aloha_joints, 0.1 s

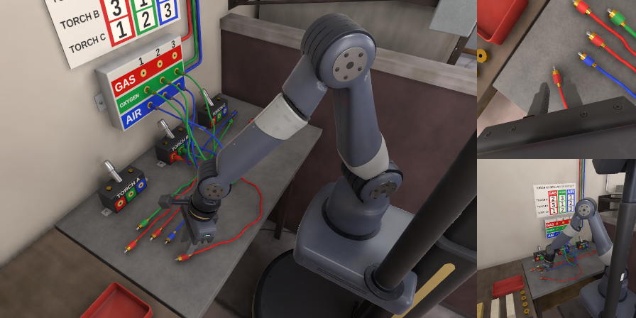R joints -42 33 103 9 24 -20, 391 323 62, 21 28 -94, 81 -59 0, 28. Torso joints 462. Base. Camera 88 620 748, 35 -63 -69, -86 -51 3
[-0.740, 0.584, 1.801, 0.165, 0.411, -0.342, 0.25, 0.462, 0.000, 0.000, 0.000]

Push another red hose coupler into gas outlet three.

[-0.744, 0.596, 1.801, 0.185, 0.396, -0.360, 0.25, 0.462, 0.000, 0.000, 0.000]
